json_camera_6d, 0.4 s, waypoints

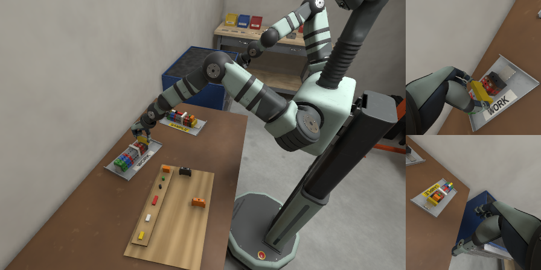R 129 -271 957, -5 74 68, -82 -42 40, 81, tips 13 -10 103, 18 89 104, 3 89 105, -11 90 102. L -276 15 858, -8 80 60, 92 29 -25, 33, tips 13 -7 105, 13 -68 105, 6 -38 53, -8 -36 47. Base. Camera 718, 5 -74 -68
{"right": {"position": [0.129, -0.271, 0.957], "rotation": [-0.576, 0.532, -0.620, -0.816, -0.420, 0.398], "gripper": 0.081, "thumb": [0.013, -0.010, 0.103], "index": [0.018, 0.089, 0.104], "middle": [0.003, 0.089, 0.105], "ring": [-0.011, 0.090, 0.102]}, "left": {"position": [-0.276, 0.015, 0.858], "rotation": [0.375, -0.529, 0.761, 0.923, 0.288, -0.255], "gripper": 0.033, "thumb": [0.013, -0.007, 0.105], "index": [0.013, -0.068, 0.105], "middle": [0.006, -0.038, 0.053], "ring": [-0.008, -0.036, 0.047]}, "base": [0.000, 0.000, 0.000]}

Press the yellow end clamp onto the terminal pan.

{"right": {"position": [0.129, -0.272, 0.957], "rotation": [-0.576, 0.532, -0.620, -0.816, -0.420, 0.398], "gripper": 0.081, "thumb": [0.013, -0.010, 0.103], "index": [0.018, 0.089, 0.104], "middle": [0.003, 0.089, 0.105], "ring": [-0.011, 0.090, 0.102]}, "left": {"position": [-0.289, -0.003, 0.927], "rotation": [0.441, -0.503, 0.743, 0.893, 0.333, -0.304], "gripper": 0.018, "thumb": [0.014, -0.025, 0.103], "index": [0.014, -0.050, 0.102], "middle": [0.006, -0.038, 0.053], "ring": [-0.008, -0.035, 0.047]}, "base": [0.000, 0.000, 0.000]}
